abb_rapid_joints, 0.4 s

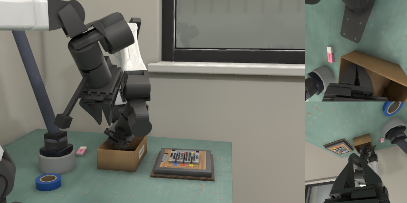R joints 39 -22 112 64 59 -46, 209 -102 182, -4 64 -77, -100 -5 1, 22. L joints 55 6 131 65 70 -33, 108 169 19, -48 8 -87, 87 12 -47, 0. Camera 558 -747 379, -33 92 -21, 94 34 0
T_ROB_R: MoveAbsJ [38.7,-22.1,112.4,64.2,58.5,-46.4], vmax, fine, tool0;
T_ROB_R: g_MoveTo 21.8;
T_ROB_L: MoveAbsJ [54.8,5.9,130.9,64.9,69.6,-33.4], vmax, fine, tool0;
T_ROB_L: g_MoveTo 0.0;

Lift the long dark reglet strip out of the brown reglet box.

T_ROB_R: MoveAbsJ [38.7,-22.1,112.3,64.2,58.5,-46.5], vmax, fine, tool0;
T_ROB_L: MoveAbsJ [54.5,6.5,130.5,65.1,69.6,-33.9], vmax, fine, tool0;
